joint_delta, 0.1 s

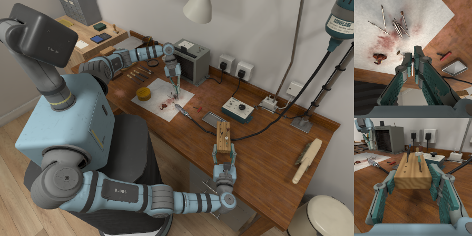R joints 43 -1 31 88 -77 74, 525 27 92, 18 98 -7, 98 -19 0, 58. L joints 6 66 85 88 -88 -100, 348 440 76, 13 -38 -92, 98 -7 17, 4. Torso joints 309. Camera 335 -406 846, 0 64 -77, 100 -6 -5

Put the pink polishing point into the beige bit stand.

R501500498503499498490 L540454518530484670499
